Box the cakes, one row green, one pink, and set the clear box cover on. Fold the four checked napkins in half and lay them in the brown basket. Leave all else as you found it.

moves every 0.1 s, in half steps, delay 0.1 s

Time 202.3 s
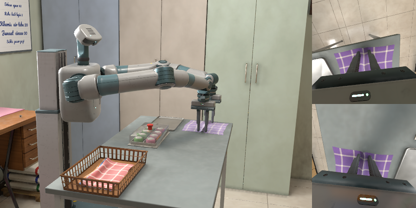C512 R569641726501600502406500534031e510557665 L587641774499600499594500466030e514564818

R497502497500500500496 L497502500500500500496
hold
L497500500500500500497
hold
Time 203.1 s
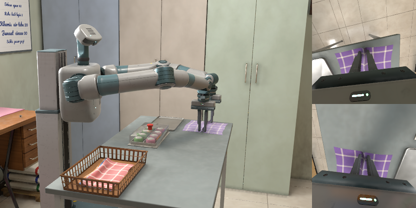C512 R569641726501600502406500534021e510557665 L587641774499600499594500466020e514564818

R497502497500500500496 L497502500500498500496
hold
L497500500500500500497
hold
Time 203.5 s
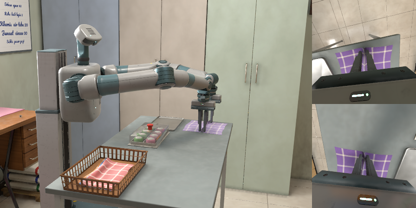C512 R569641726501600502406500534014e510557665 L587641774500600499594500466016e514564818

R499502499501500499496 L499500499500500500496
hold
R499502499500500500497
hold
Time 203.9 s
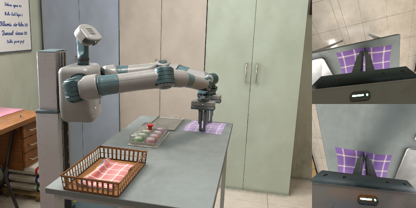C512 R569641726501600502406500534011e510557664 L587641774499600499594500466009e514564818

R497502497500500500497 L497502500500500500497
hold
L497500500500500500497
hold
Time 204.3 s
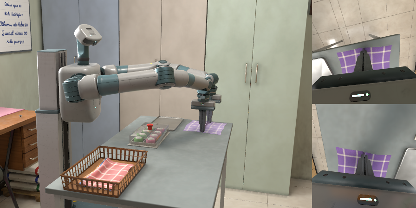C512 R569641726501600502406500534002e510557665 L587641774500600498594500466003e514564818

hold
R497502497500500500505 L497502500500500500505
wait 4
R499500499 L497498500
R499496499 L497494500
R499488499 L497488500
R497480497 L496478498
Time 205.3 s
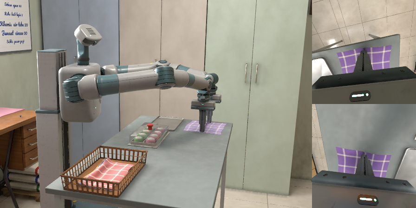C512 R569641726501600502406500534002e510557665 L587641774499600498594500466002e514564818

R497470497 L497468497
R497462497 L496460498
R497456497 L496456498
R499452499 L499452499
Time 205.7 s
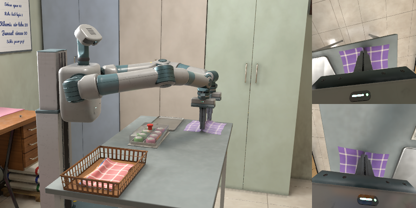C512 R569637726501600502406500534002e510555664 L587637774500600498594500466002e513562818

R497448500 L499448499
R496444498 L499444499
R496442498 L496442498
R497440497 L496440498
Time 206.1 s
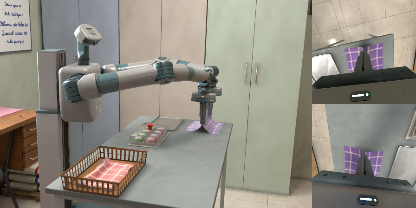C512 R569629726501600502406500534002e509551664 L587629774499600498594500466002e513558818

R499440499 L496440498
R499442499 L499440499
R497442500 L499442499
R496444498e494474514 L497442497
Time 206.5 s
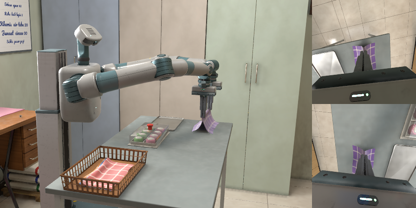C512 R570620726501600502406500534002e508546665 L587620774500600498594500466002e512554818

R496446498 L496448498
R497448497 L496450498
R495452497 L496452498
R493454495 L493452498
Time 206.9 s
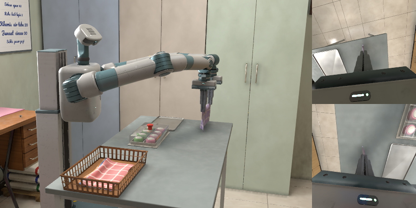C512 R569612726501600502406500534002e507541666 L587612774500600498594500466002e512550816

R490452495 L492452497e497476484
R488452495 L488450495
R485450495 L485450495
R483450493 L482450495
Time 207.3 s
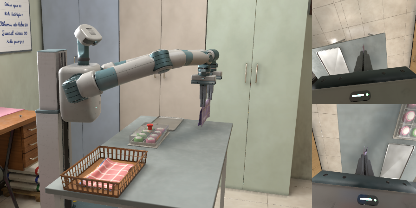C512 R568605725501600502406500534002e505538665 L586605774500600498594500466002e511545815

R482452495 L482452495
R481456493 L480456496
R482460495 L482460495
R483466493 L482464495
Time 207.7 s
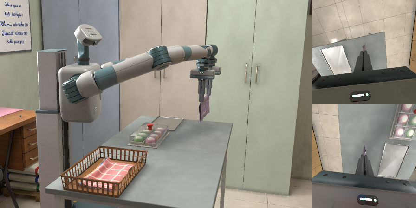C512 R566597725501600502406500534002e504534664 L583597773500600498594500466002e510541816

R488474495 L486472496
R490480495 L489480496
hold
R495492497
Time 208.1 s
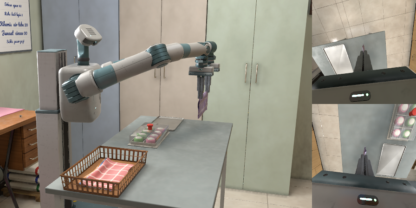C512 R564593724501600502406500533002e502531663 L582593773500600498594500466002e509539816

hold
hold
hold
hold
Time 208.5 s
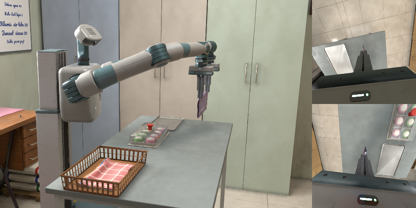C512 R564593724501600502406500534002e502531663 L581593773499600498594500466002e509539816

hold
R497498500 L497496500
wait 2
L497498500
hold
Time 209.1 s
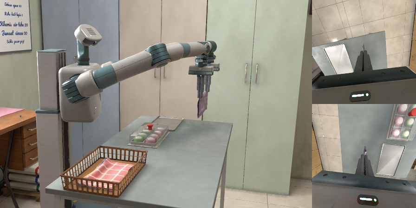C512 R564593724501600502406500534002e502531663 L581593773499600498594500466002e508539816

hold
hold
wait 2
B500497495
B501490483
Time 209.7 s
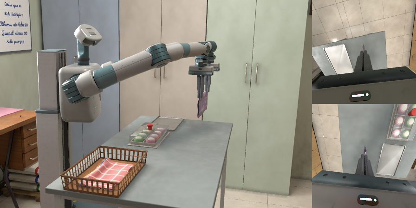C512 R564593724501600502406500534002e502531663 L581593773499600498594500466002e508539816

B502481469
B502472455
B502465444
B502460435
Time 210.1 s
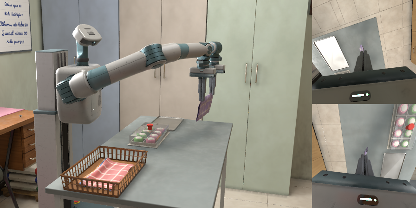C512 R563593697501600502410500543002e497530647 L585593744499600498590500456002e516539799

B503457428
B502455425
R496498501 B502455425
B502457428
